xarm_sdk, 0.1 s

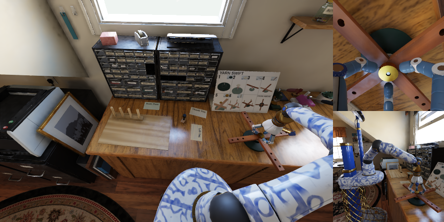R 533 -290 74, 2 1 -100, -68 73 -1, 43, tips 0 -30 132, 26 15 132, -26 15 132. Base. Camera 14 170 785, 61 16 -78, 26 -97 0
arm.set_servo_cartesian([532.8, -290.0, 73.8, -179.5, 1.1, -137.0])
arm.set_gripper_position(259)
arm.move_thumb(0.0, -29.6, 132.4)
arm.move_index(25.8, 14.7, 132.2)
arm.move_middle(-25.6, 14.9, 132.5)
base.move(0.0, 0.0, 0.0)

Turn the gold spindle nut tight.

arm.set_servo_cartesian([532.9, -290.1, 73.7, -179.5, 1.1, -134.6])
arm.set_gripper_position(258)
arm.move_thumb(0.0, -30.4, 132.7)
arm.move_index(25.5, 14.1, 132.5)
arm.move_middle(-25.7, 14.7, 132.5)
base.move(0.1, 0.1, 0.0)
